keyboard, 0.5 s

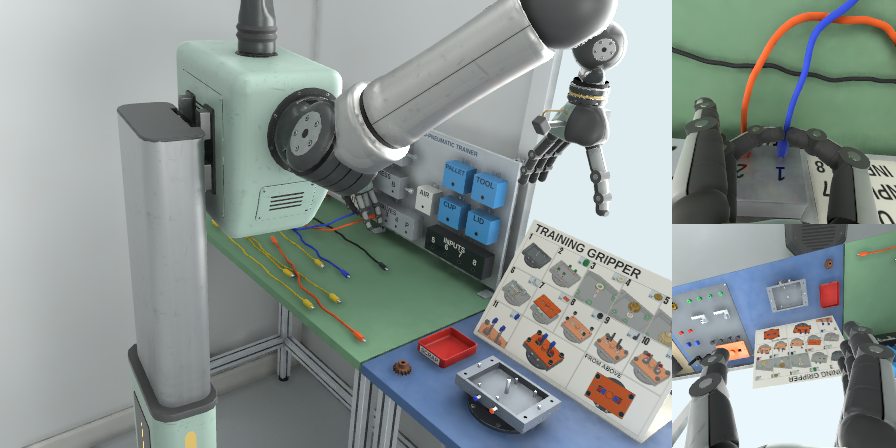R 406 370 977, 0 100 0, -49 0 87, 126, tips 0 -75 145, 23 74 147, 0 74 147, -23 74 147. L 112 781 1753, 8 99 7, -62 0 78, 1, tips 0 12 129, 23 -84 143, 0 -7 132, -23 -78 145. Base. Camera 1707, 3 42 91, 100 -6 0

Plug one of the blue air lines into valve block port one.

L> d4 r1 w1 i1 e2 l1 x1 thumb 0 -2 -2 middle 0 2 -2
